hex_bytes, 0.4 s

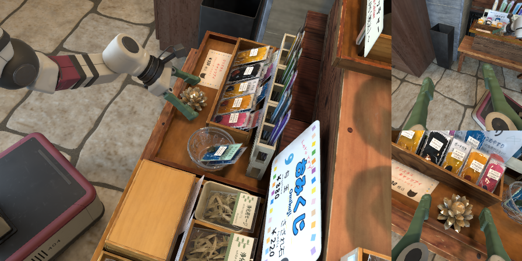R 25 671 550, 77 64 -5, -5 -1 -100, 100. L -518 539 936, 87 49 -2, 15 -31 -94, 100. Camera 706, 4 83 56, 100 -5 0

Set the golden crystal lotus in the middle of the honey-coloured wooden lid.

7E77FA854800800800599800800801800800800000
